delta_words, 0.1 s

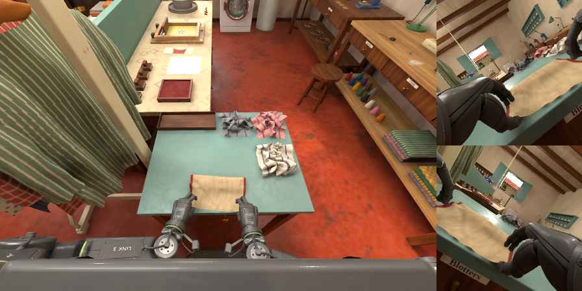R 79 671 186, -14 87 48, 6 -47 88, 28, tips 13 19 104, 20 60 105, 5 60 105, -8 34 56, -18 33 50. L -96 670 200, 21 87 45, -6 47 -88, 28, tips 13 -19 104, 20 -59 105, 5 -59 105, -8 -34 55, -18 -33 50. Base. Head 0 54. Camera 1498, 0 81 58, 100 0 0

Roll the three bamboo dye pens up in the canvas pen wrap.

R near 6 close 1t500500500i500500500m500500500l499500499 L near 5t500500500i500500500m500500500r500500499l499500499 B500500500 E501500
